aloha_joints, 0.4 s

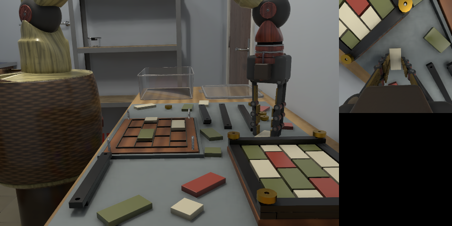R joints 42 45 21 65 0 49 101, 569 -488 39, 0 0 -100, -59 80 0, 35. Torso joints 255. Camera 140 -1132 268, 26 93 -24, 96 -28 -3
[0.738, 0.787, 0.360, 1.135, 0.004, 0.849, 1.767, 0.27, 0.255]

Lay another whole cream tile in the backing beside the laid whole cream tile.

[0.737, 0.771, 0.358, 1.144, 0.004, 0.859, 1.758, 0.17, 0.255]
